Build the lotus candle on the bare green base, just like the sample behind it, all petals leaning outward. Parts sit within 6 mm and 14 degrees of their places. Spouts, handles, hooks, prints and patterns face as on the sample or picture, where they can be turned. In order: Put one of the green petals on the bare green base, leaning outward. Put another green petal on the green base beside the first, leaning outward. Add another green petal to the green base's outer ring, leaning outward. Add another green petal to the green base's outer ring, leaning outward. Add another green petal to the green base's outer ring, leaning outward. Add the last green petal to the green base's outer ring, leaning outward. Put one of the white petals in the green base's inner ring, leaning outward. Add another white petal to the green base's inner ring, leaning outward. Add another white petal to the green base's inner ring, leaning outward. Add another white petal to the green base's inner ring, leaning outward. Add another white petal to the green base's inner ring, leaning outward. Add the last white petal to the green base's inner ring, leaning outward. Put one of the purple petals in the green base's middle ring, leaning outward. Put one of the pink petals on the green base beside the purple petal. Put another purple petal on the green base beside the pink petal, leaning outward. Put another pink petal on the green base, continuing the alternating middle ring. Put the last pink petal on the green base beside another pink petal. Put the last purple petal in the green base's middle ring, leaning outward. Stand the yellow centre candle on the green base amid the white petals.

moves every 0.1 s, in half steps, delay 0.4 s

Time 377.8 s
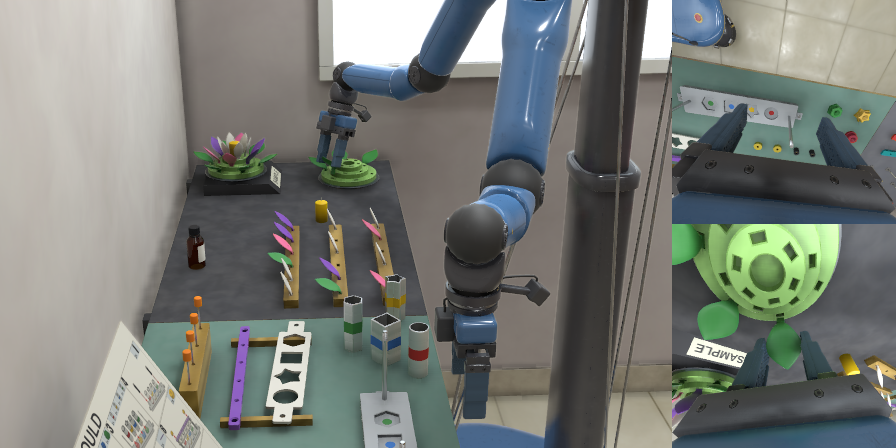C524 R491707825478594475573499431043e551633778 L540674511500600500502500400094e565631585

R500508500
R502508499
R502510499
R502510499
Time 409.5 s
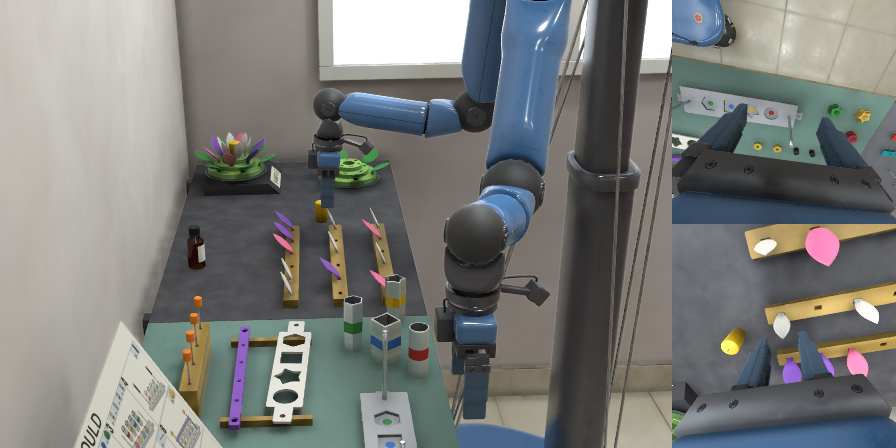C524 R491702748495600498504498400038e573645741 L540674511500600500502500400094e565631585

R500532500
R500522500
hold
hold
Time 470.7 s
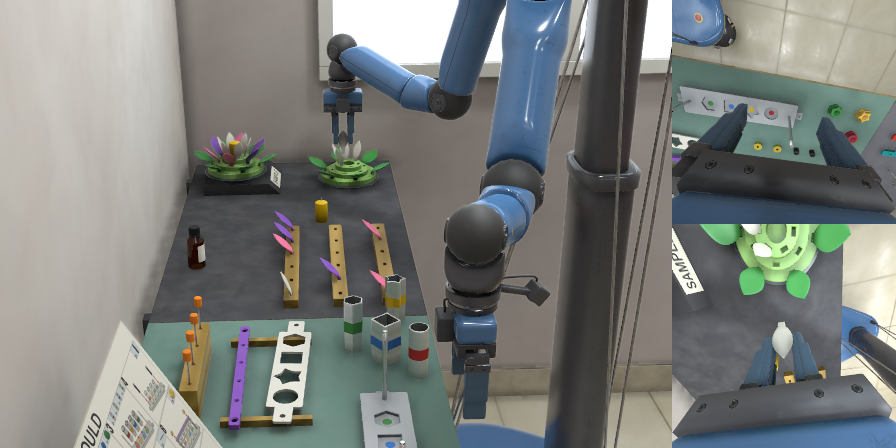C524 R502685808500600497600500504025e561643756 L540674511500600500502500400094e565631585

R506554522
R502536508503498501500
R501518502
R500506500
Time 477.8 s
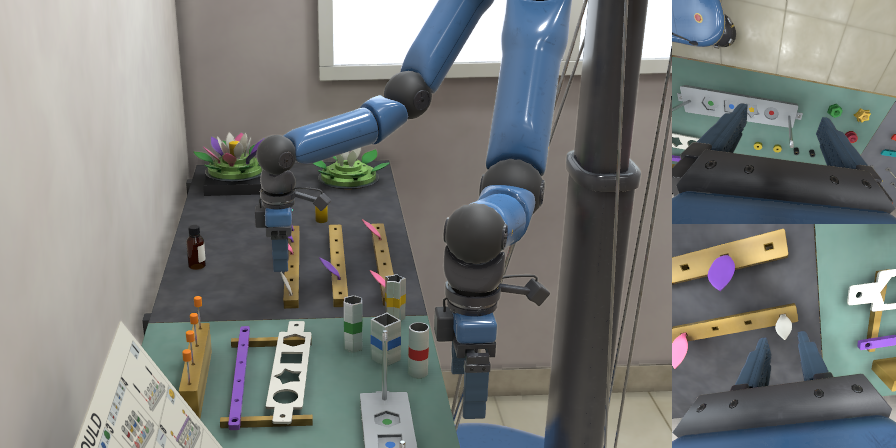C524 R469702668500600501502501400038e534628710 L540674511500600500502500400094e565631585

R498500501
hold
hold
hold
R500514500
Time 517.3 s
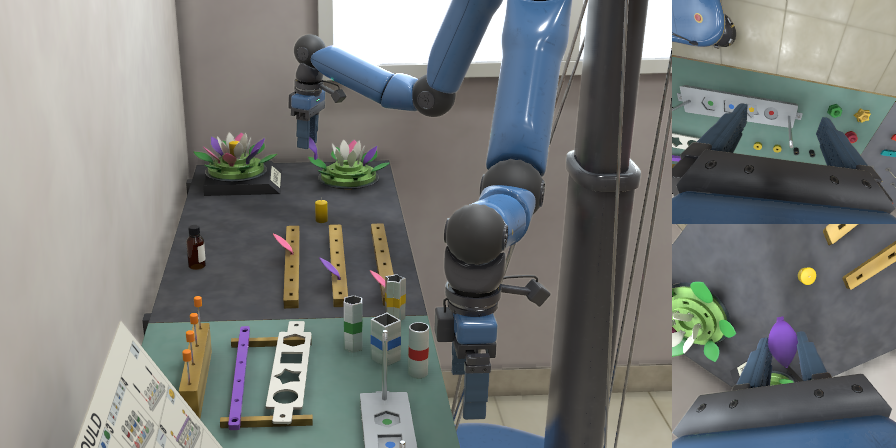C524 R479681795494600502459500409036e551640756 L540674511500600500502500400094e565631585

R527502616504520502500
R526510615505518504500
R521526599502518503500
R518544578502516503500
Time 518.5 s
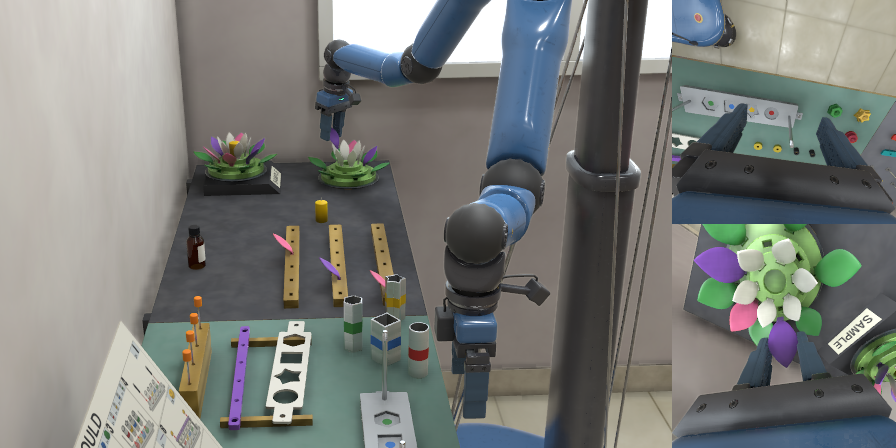C524 R493698851490599509431499428036e547629783 L540674511500600500502500400094e565631585

R499514498
R498518501497500499500
R500520500
R500516500
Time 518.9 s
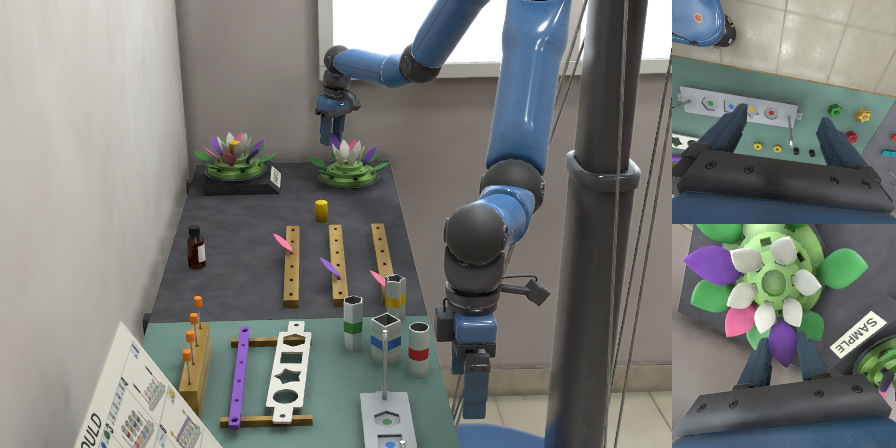C524 R493700851490599510431500428036e547629783 L540674511500600500502500400094e565631585

R500514500
R500514500
R502518499
R502520496
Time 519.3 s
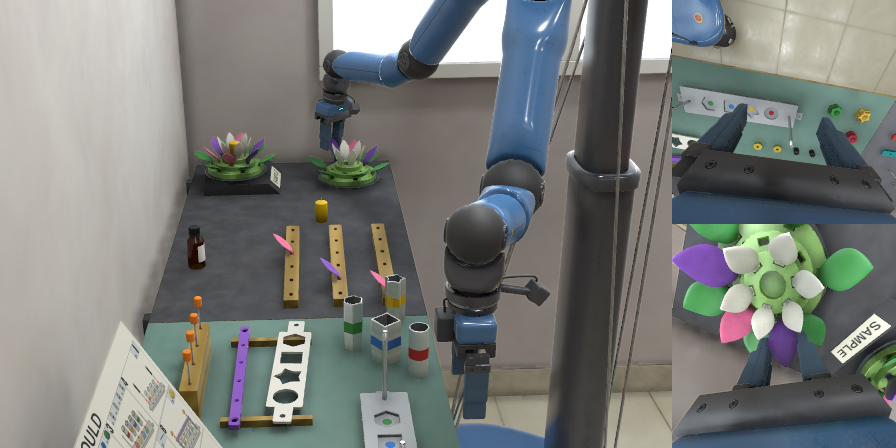C524 R493704851490599508431499428036e545627785 L540674511500600500502500400094e565631585

R502520496
R501516497
hold
hold
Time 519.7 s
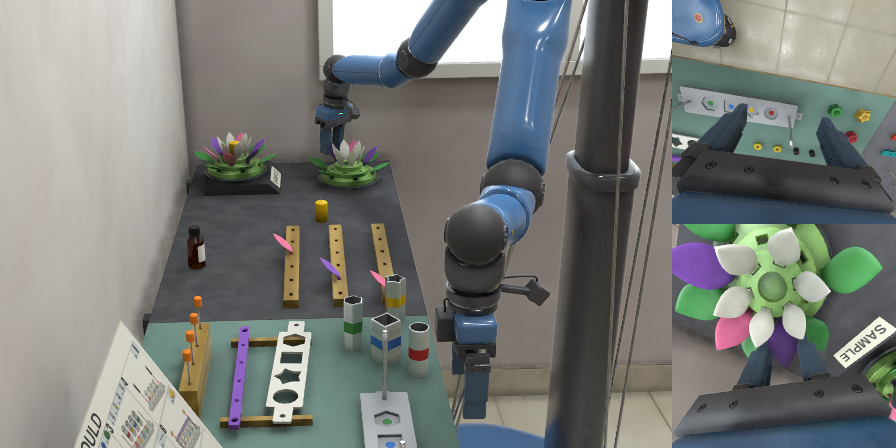C524 R493707851490599508431499428036e545626786 L540674511500600500502500400094e565631585

R500510500493502492500
R497506502487504487510
R497504502491502489500
R498502501494500494500
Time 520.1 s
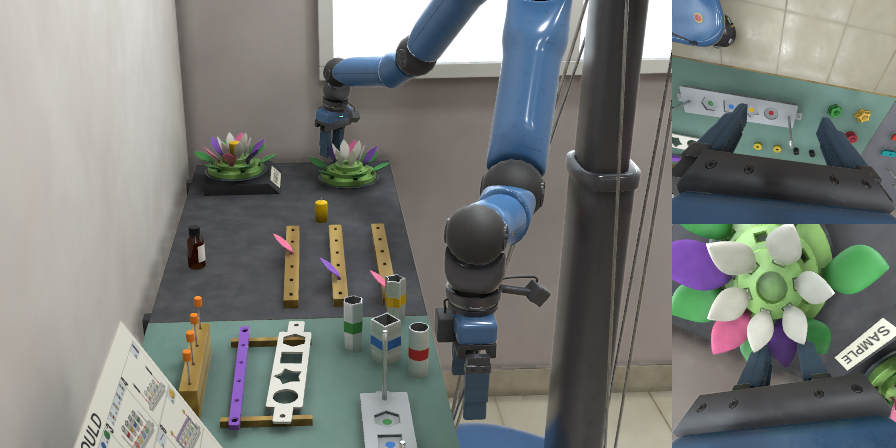C524 R492708851490599508431499428036e544625786 L540674511500600500502500400094e565631585

hold
hold
hold
hold
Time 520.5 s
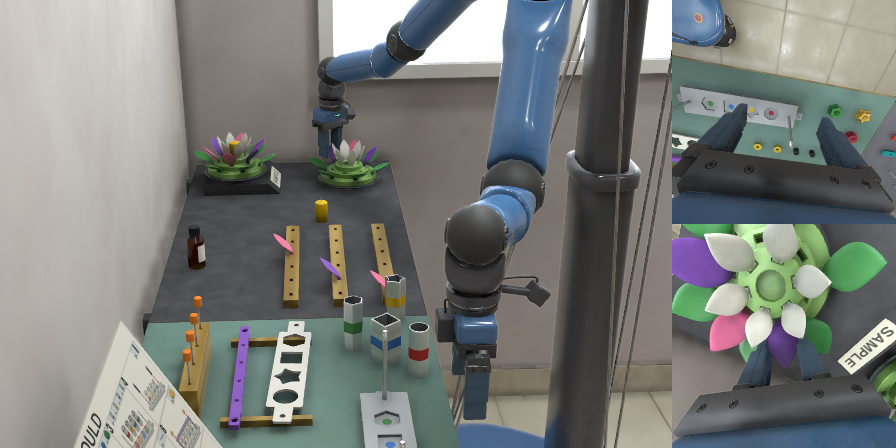C524 R492709852497600503430500429036e539618793 L540674511500600500502500400094e565631585

hold
hold
R498482501
R498460501500500500503
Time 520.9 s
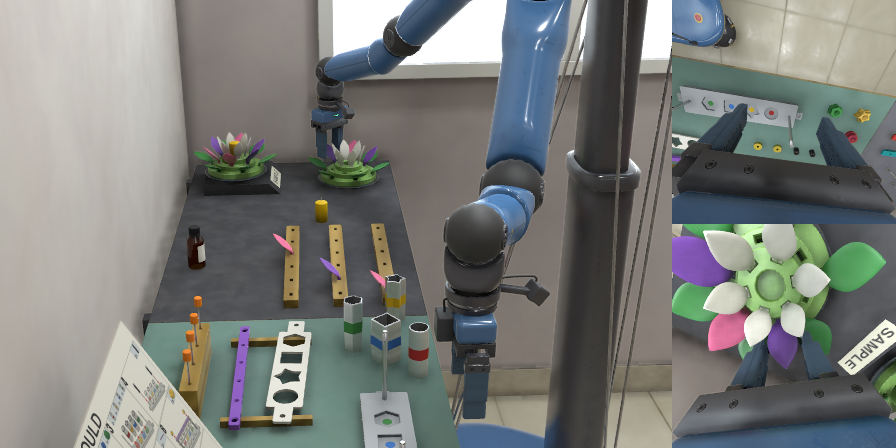C524 R492709852497600501430499429046e537616794 L540674511500600500502500400094e565631585

R500434496
R500416488500498500500
R495422461499492498500
R489440430498486497500
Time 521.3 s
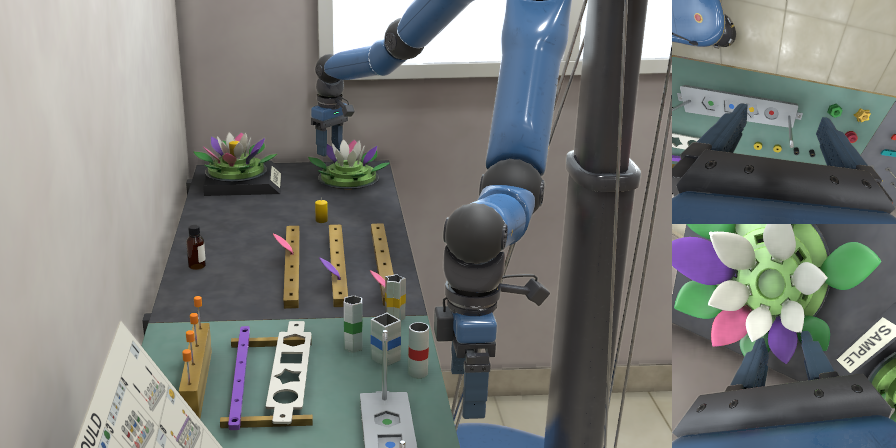C524 R492706852497600501430499429046e538617793 L540674511500600500502500400094e565631585

R480466400498482497500
R475486383498480497500
R475496375496480498500
R476500373496480498500
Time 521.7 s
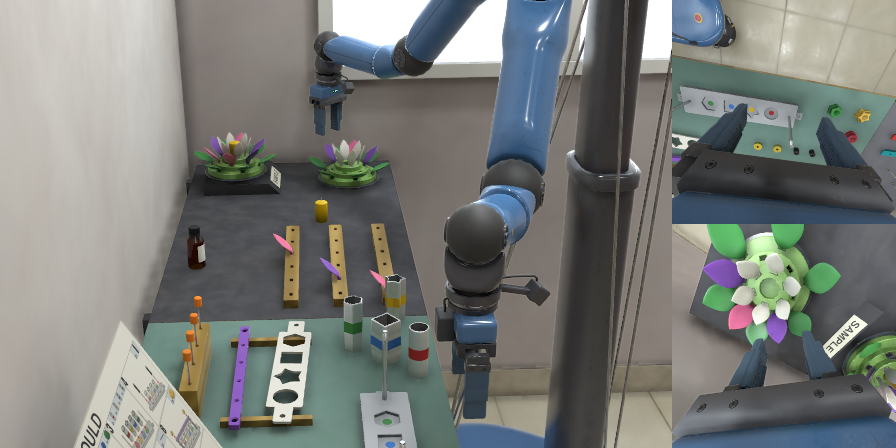C524 R491690846498600501433499426049e543625785 L540674511500600500502500400094e565631585

R477502374496480498500
R477502374496480498500
R475500375498480497500
R475500375498478497500
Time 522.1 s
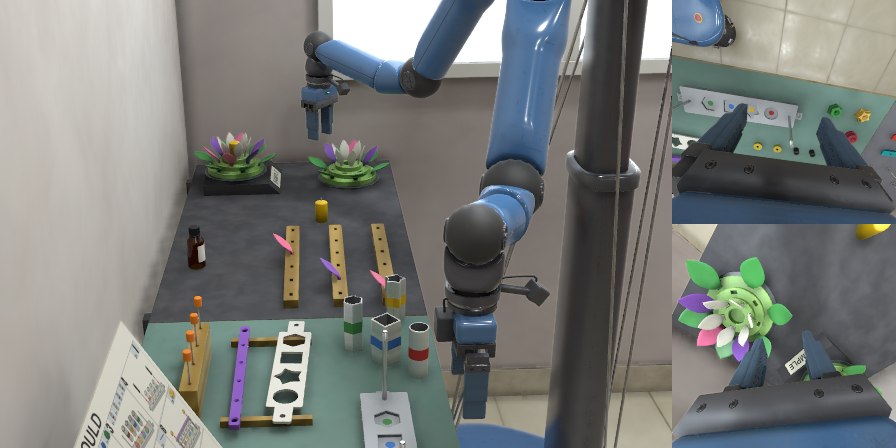C524 R486687821500600500444500417049e546634771 L540674511500600500502500400094e565631585

R475502375498478497500
R477502374498480497500
R477500374496480498500
R478500376495480496500
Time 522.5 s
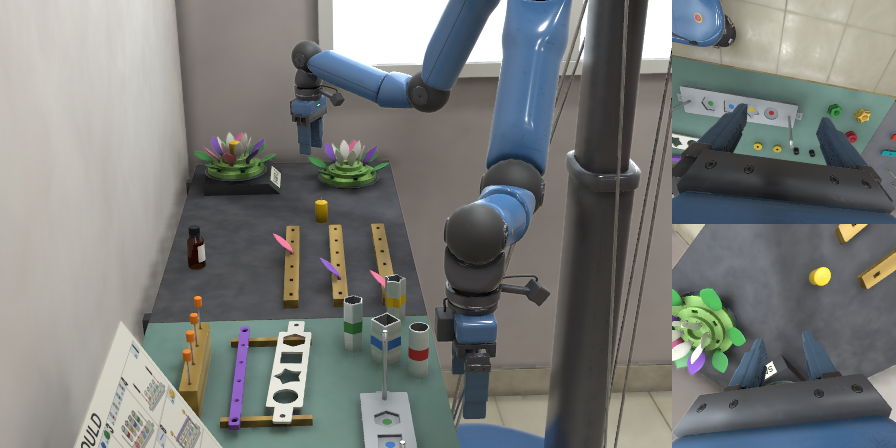C524 R480687793502600499457500410049e549639758 L540674511500600500502500400094e565631585

R476500377498480497500
R473500376498480497500
R475500375498480497500
R476502377498480497500
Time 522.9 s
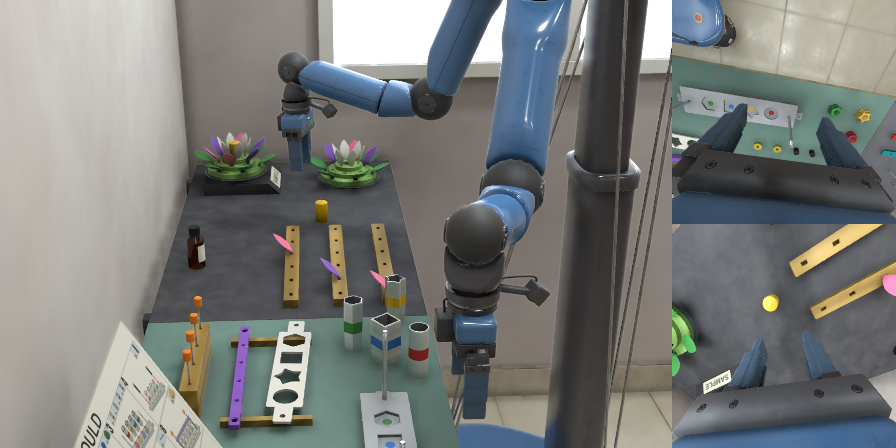C524 R475687766505600499472500404049e550640749 L540674511500600500502500400094e565631585

R475510380498480497500
R478522388498482497500
R484544414499484498500
R490562448497486499500
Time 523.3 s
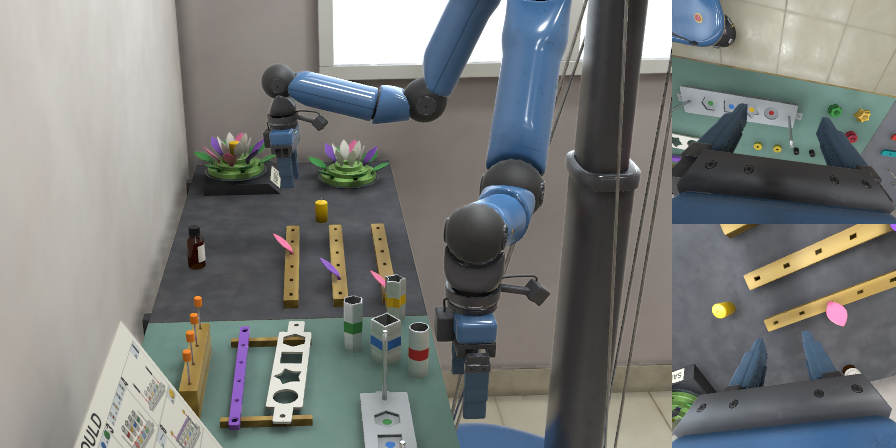C524 R470687738508600499487500401049e545639741 L540674511500600500502500400094e565631585

R496558477497492499500
R498544497498496501500
R498524501
hold
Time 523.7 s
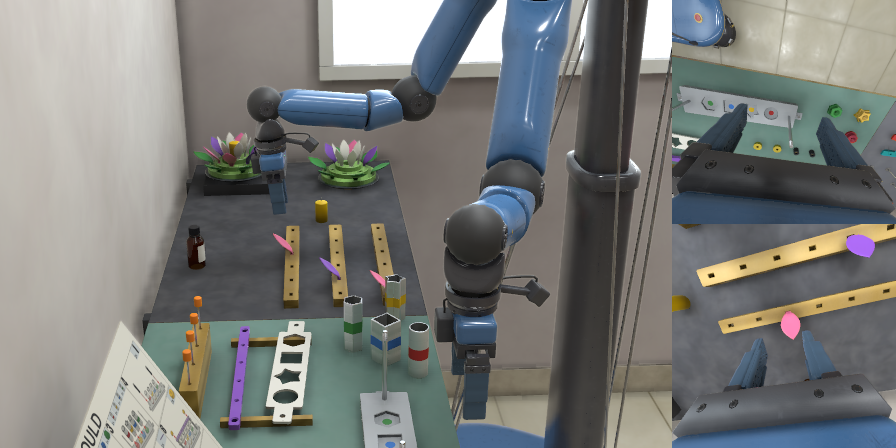C524 R466694717511599500501500400049e539636733 L540674511500600500502500400094e565631585

R500500500500500500500
hold
hold
R500514500
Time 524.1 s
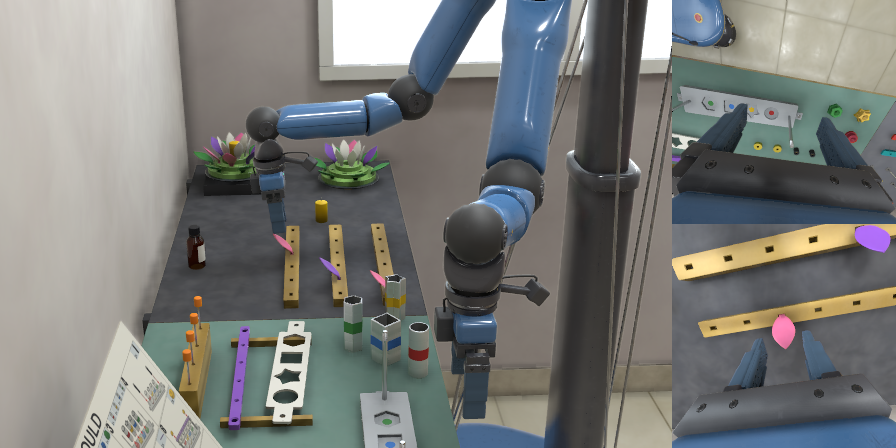C524 R465702715510599500504499400049e537635732 L540674511500600500502500400094e565631585

R501530502
R501540502
R500544500501500502500
R500536500
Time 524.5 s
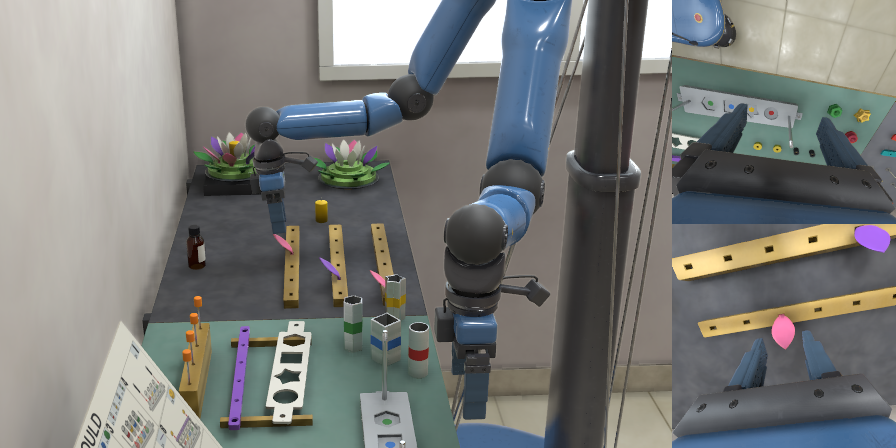C524 R465703715511599500504499400049e537635732 L540674511500600500502500400094e565631585

R500522500
R500510500
hold
hold
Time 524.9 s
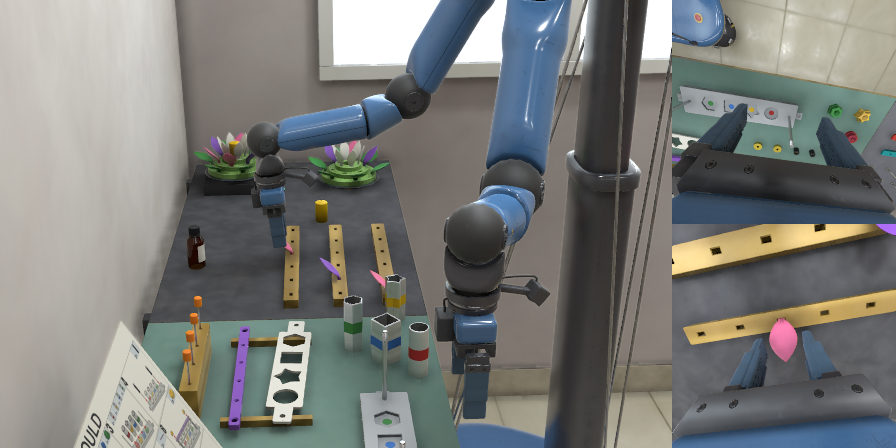C524 R466712715510599500504500400049e536634731 L540674511500600500502500400094e565631585

R501500502500500500497
R500500500500500500496
hold
R500498500
R501498502500500500497
hold
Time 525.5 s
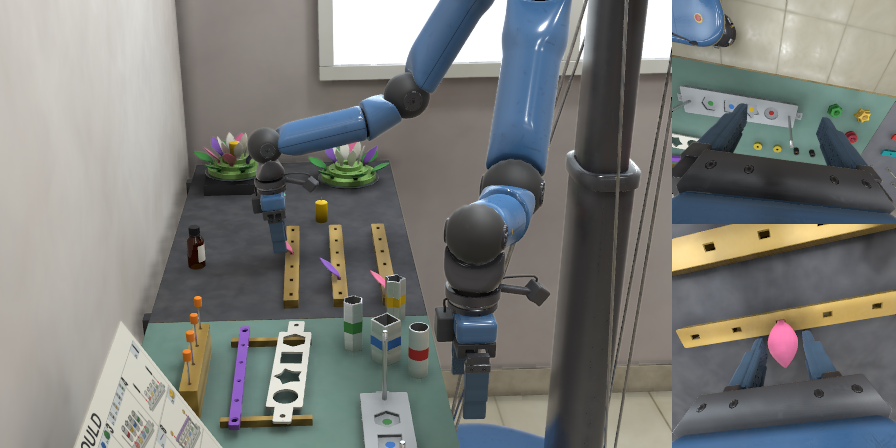C524 R465714715510599500504500400049e535634731 L540674511500600500502500400094e565631585

R500500500500502500497
hold
R500500500500500500500
R500500500500500500497
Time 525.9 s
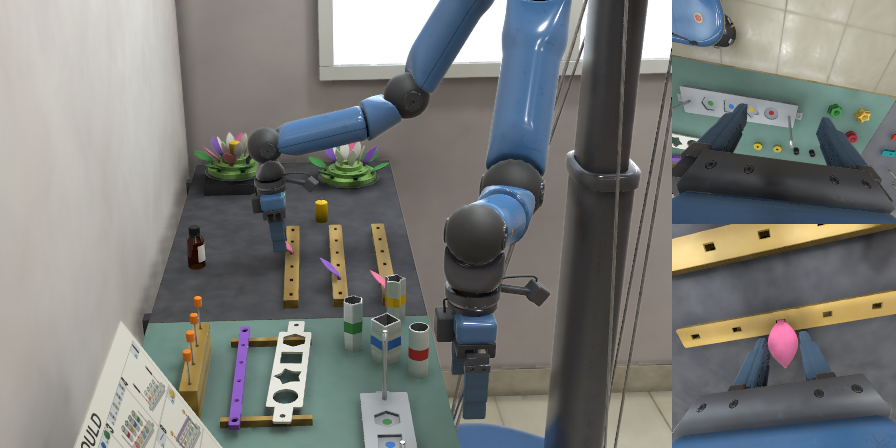C524 R465714715510599500504500400042e535634731 L540674511500600500502500400094e565631585

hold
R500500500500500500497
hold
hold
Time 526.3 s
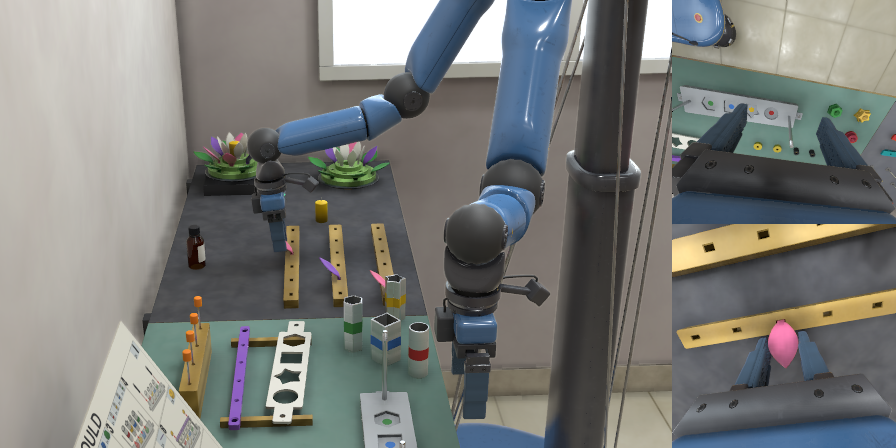C524 R465714715510599500503500400039e535634731 L540674511500600500502500400094e565631585

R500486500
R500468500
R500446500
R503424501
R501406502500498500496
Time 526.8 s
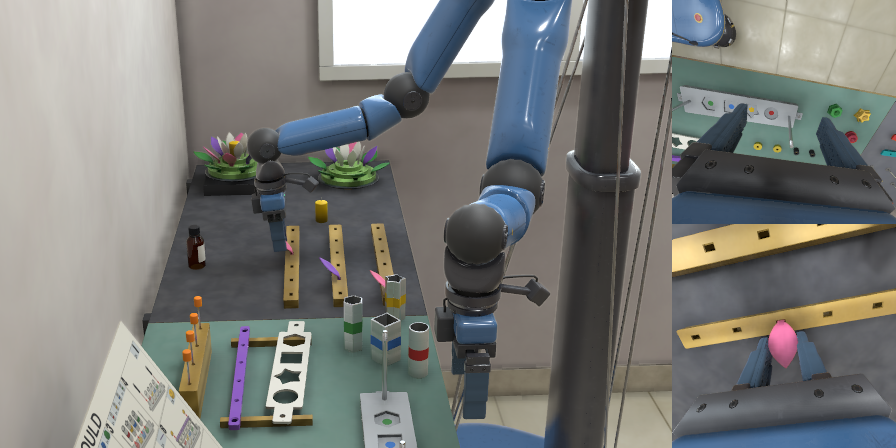C524 R465714715510599500503500400036e535634731 L540674511500600500502500400094e565631585

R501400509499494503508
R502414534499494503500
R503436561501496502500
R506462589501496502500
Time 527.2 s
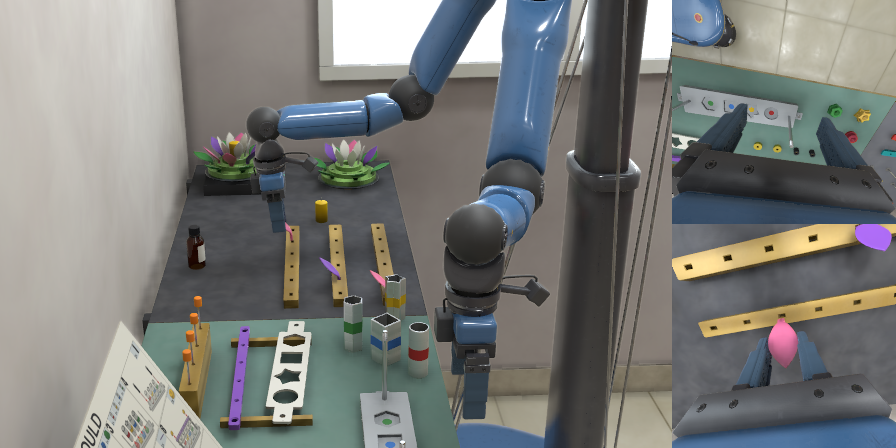C524 R465700715510600500503500400037e537635732 L540674511500600500502500400094e565631585

R510482610500494504500
R510494619500494504500
R510498619500494504500
R514500617500494504500
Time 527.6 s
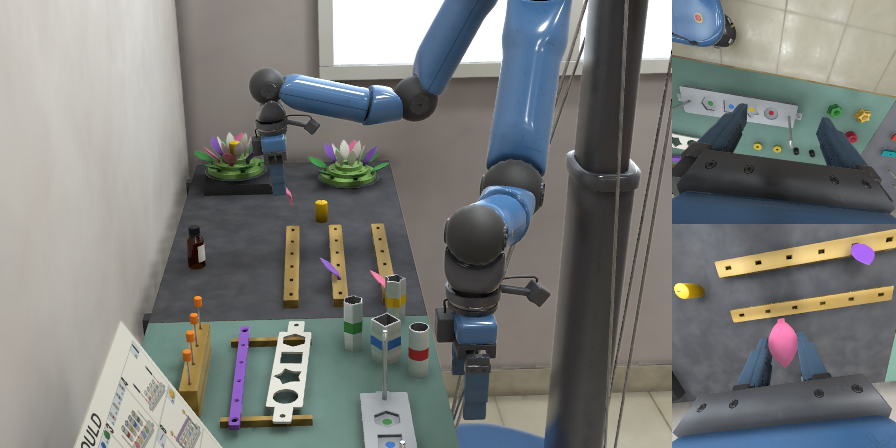C524 R466683725507600500507500400036e540636734 L540674511500600500502500400094e565631585

R516500616500494504500
R518500617502494503500
R519500619502494503500
R523500617500494504500
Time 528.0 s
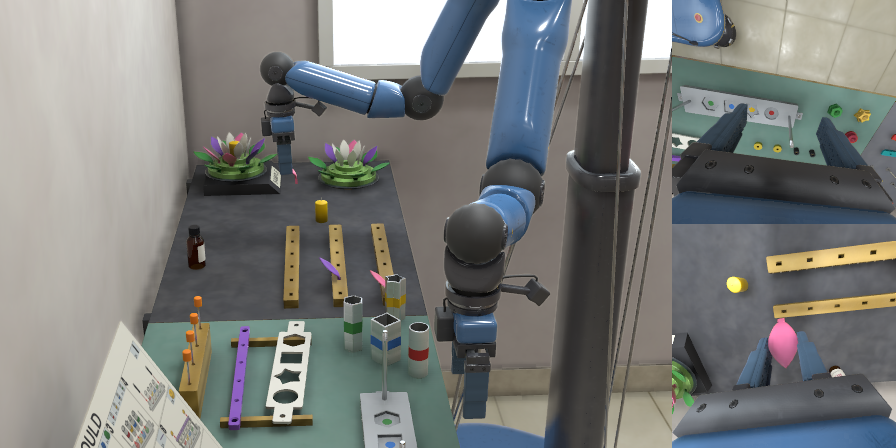C524 R468681751504600500512499401036e544638743 L540674511500600500502500400094e565631585

R524500616500494504500
R526500615500494504500
R529498615500494504500
R531498614500494504500
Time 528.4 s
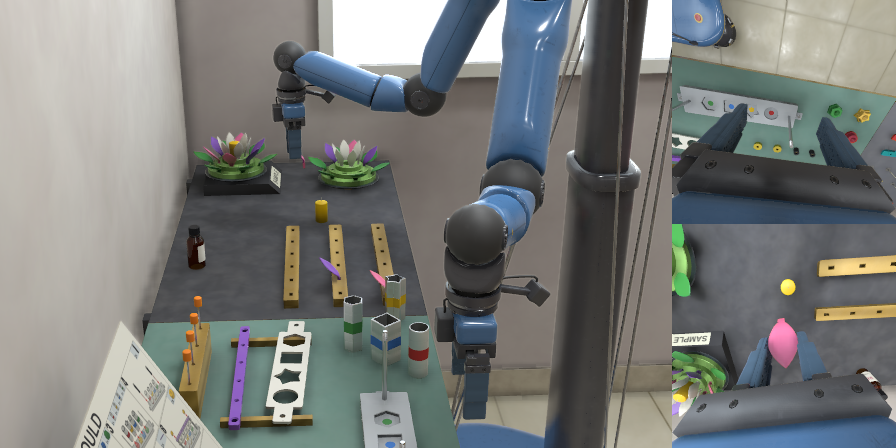C524 R472681777501600500516500401036e546639751 L540674511500600500502500400094e565631585

R532500613502494503500
R535502614502494503500
R535510610499494503500
R531528596499494503500
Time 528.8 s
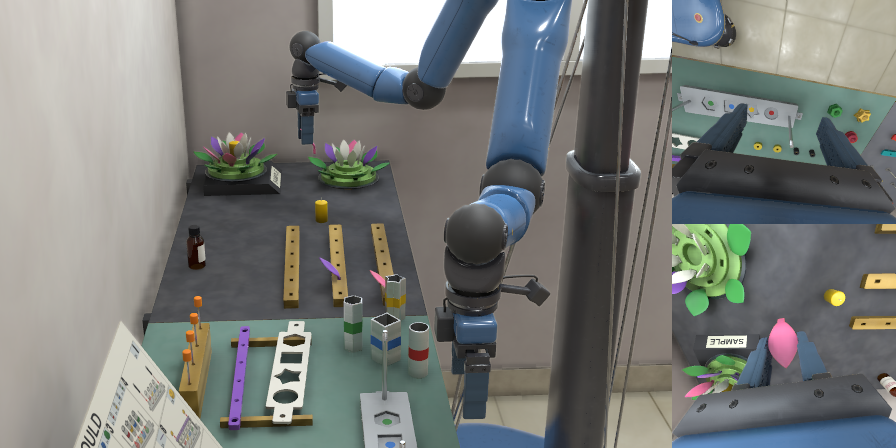C524 R479681802497600499521499402036e547638760 L540674511500600500502500400094e565631585

R526546575500496504500
R515560545
R505568516
R499556503
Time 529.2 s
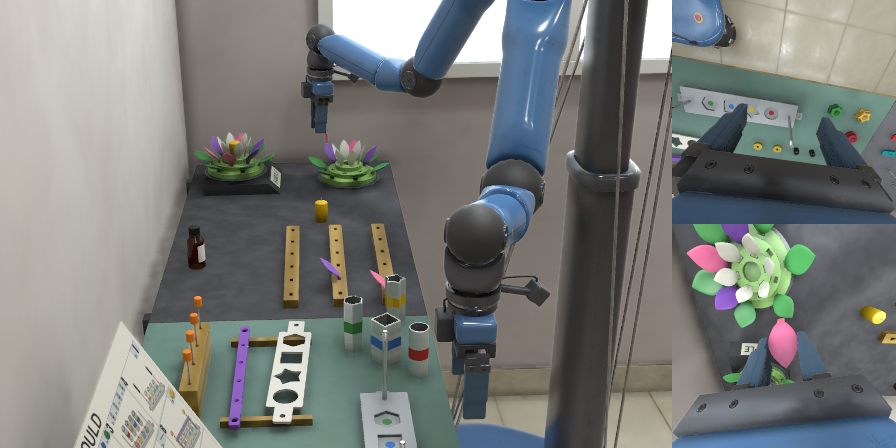C524 R486683827495600498526499403036e546634771 L540674511500600500502500400094e565631585

R499536498
R499516498500498500500
R501506497
hold
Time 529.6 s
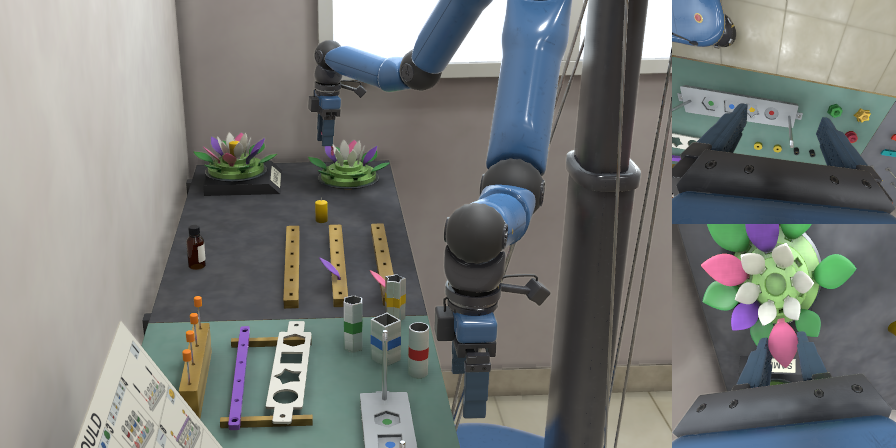C524 R489697835493600498527500404036e546631777 L540674511500600500502500400094e565631585

hold
R500506500502500499500
R500514500
R500518500
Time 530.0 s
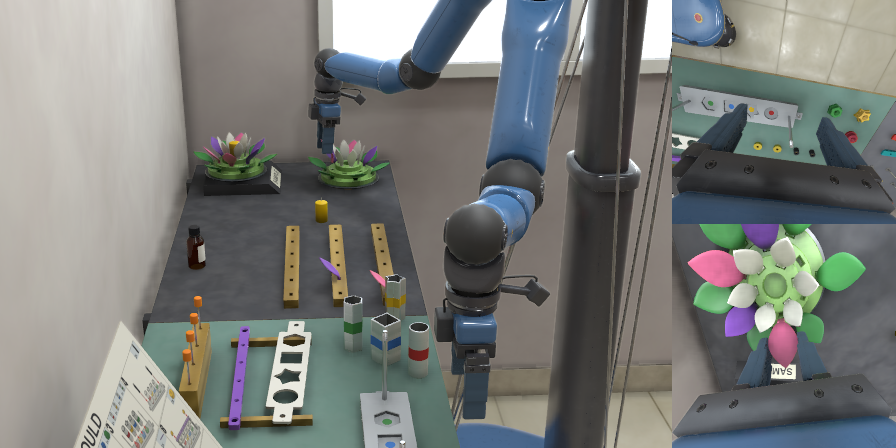C524 R489700835493600498528500404036e546631778 L540674511500600500502500400094e565631585

R500518500
R500516500
R500514500
R501514502
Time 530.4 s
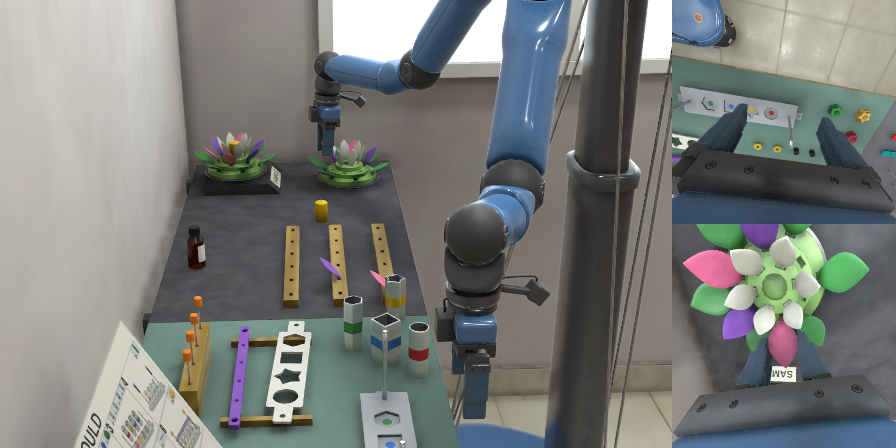C524 R489702835494600499528500404036e546631777 L540674511500600500502500400094e565631585

R503516501
R503520501
R503524501
R503518501
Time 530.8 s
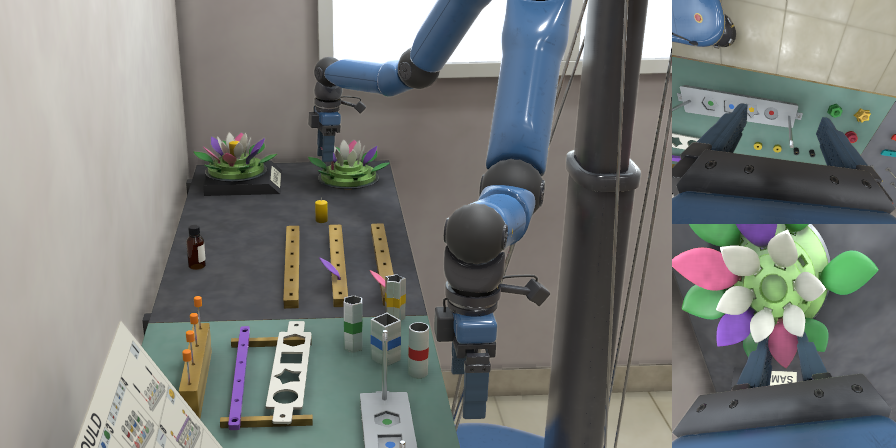C524 R489706835494600499528500404036e545630778 L540674511500600500502500400094e565631585

hold
hold
R500508500502500492500
R496506498505500485510
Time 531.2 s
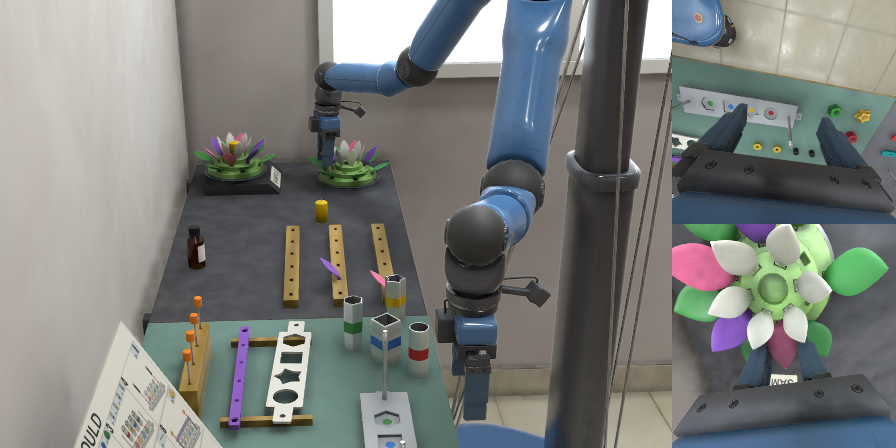C524 R489709835493600499528501404036e544630779 L540674511500600500502500400094e565631585

R495504499505500488509
R497502499503500493500
hold
hold
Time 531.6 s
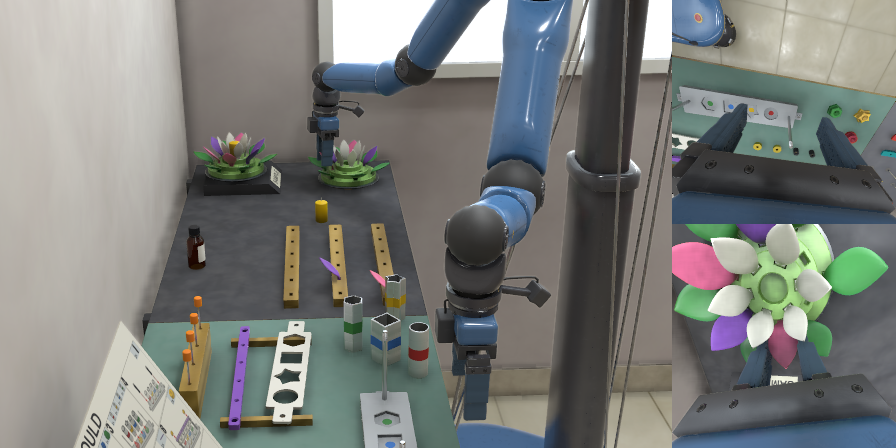C524 R488709835497600500528501404036e543629779 L540674511500600500502500400094e565631585

hold
hold
hold
hold
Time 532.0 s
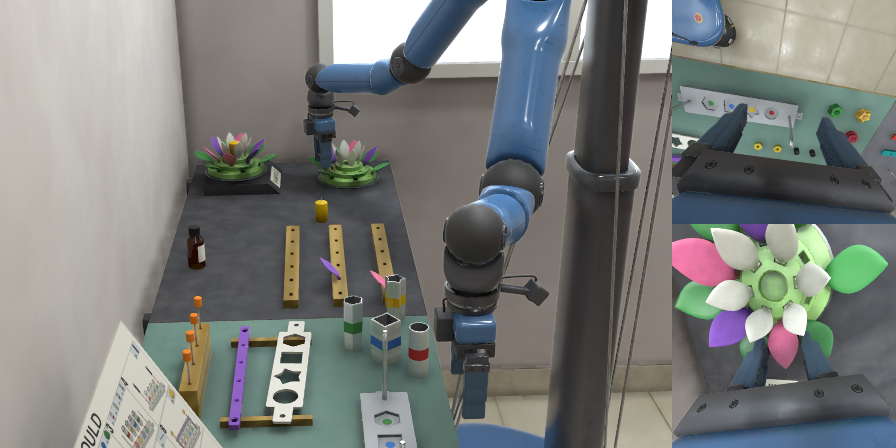C524 R488709835502600502528502404045e541628779 L540674511500600500502500400094e565631585

R500480500
R500458500500500500504
R501434497
R503416489500502500500
R507422461
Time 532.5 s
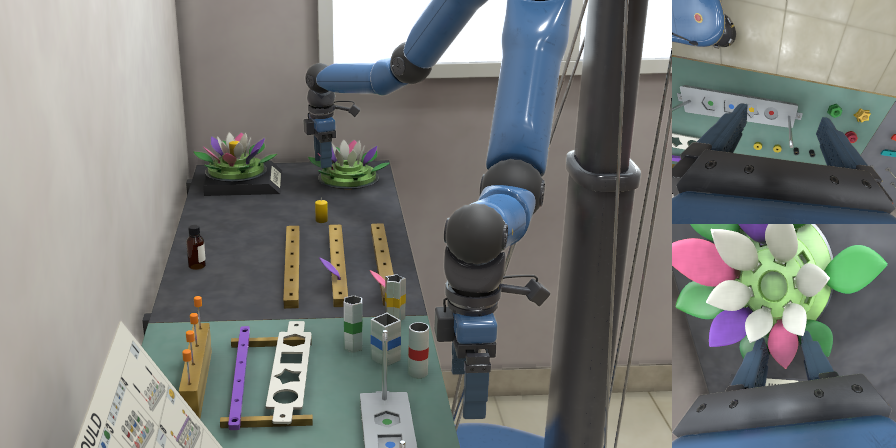C524 R488709835502600502528502404045e541628779 L540674511500600500502500400094e565631585

R512440430501504502500
R516466402502504503500
R518486382502504503500
R521496374499506503500
